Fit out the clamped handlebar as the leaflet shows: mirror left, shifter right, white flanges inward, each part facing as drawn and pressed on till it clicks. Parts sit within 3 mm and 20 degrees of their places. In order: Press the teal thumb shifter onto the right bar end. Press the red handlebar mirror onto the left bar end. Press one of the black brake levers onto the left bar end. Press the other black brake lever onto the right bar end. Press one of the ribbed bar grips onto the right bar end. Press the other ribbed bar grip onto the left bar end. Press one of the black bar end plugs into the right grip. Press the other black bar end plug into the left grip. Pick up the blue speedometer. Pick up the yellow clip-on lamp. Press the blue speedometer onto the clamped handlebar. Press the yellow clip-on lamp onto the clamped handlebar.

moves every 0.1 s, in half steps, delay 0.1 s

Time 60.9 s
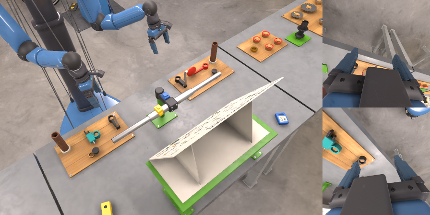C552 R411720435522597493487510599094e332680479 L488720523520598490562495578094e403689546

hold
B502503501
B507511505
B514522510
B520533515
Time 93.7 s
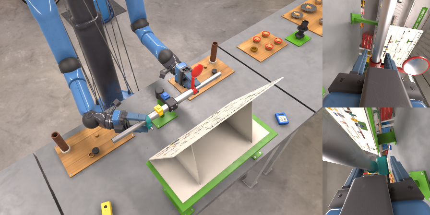C552 R474704386599499487501600500072e380692464 L527701426557510418506401492047e458697545

R479498502 L493498513
R457502509498500501500 L484496525
R432506518496500505500 L474494536
R422510523484502513500 L468494551506500494505
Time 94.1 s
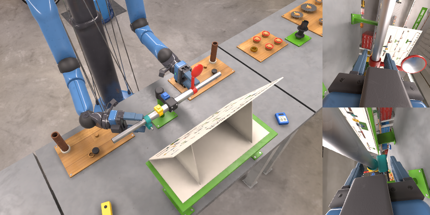C552 R469704386599500487500600499072e378694466 L526700429557510418507401492047e457698548

R428518531469502528500 L466494563519498488500
R439522535459502538500 L468498569531498481500
R448524534456504541500 L474502566543500475500
R453524536456506541500 L477508564553504472500
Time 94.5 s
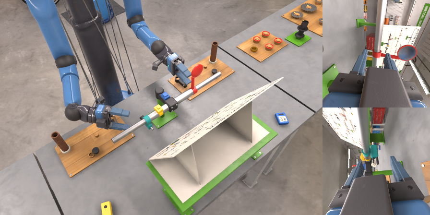C552 R453708393597515484481596479072e371697478 L519699442559516421498402479047e451698560

R455522535458506540500 L477512564558508472500
R458520536462506540500 L476518562558514474500
R459520538469506539500 L476526562557518475500
R460518539471506540500 L477532560557522475500
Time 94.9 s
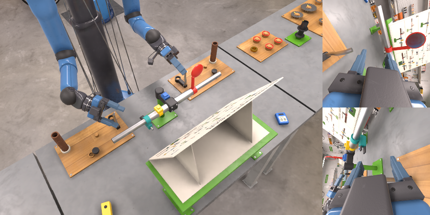C552 R443713401588538471452575454072e366698493 L514702456559535427476422443052e447697570

R462516540473506539500 L478536557558528476500
R464516539478504539479 L480538556556532477500
R462516538481502542500 L480538556554536478500
R461512541482502543500 L478536557552540479500
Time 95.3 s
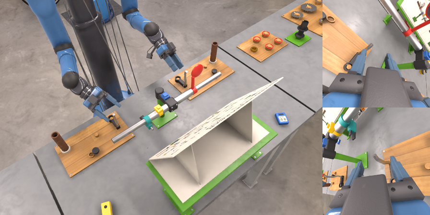C552 R434716410572556458431546444072e360697506 L509710469554554435450458424052e443696577

R459510542482502543500 L477532560551544480500
R457508548481502542500 L481532558542540485500
R454508554481500537500 L485534549527528490500
R463512542487500527500 L494532531515516494500
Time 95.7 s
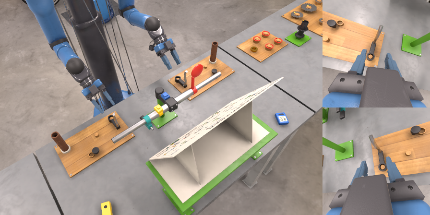C552 R425719419550570449421513441051e352695514 L504717482543569442424494435052e437694582

R485522515 L502524508
R502524495499500503500 L504516495
hold
L503502496
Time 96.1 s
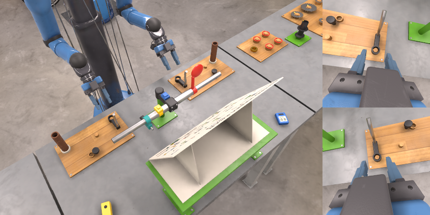C552 R421723425542572444420500440051e346693517 L503723486541572444419500441052e435693583

hold
R499498503
hold
hold
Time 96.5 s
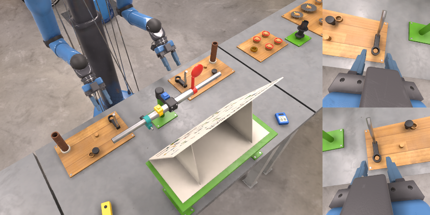C552 R421723424542572445420500440051e346693517 L504723485541572444420500441052e435693583

R500500500
hold
hold
hold
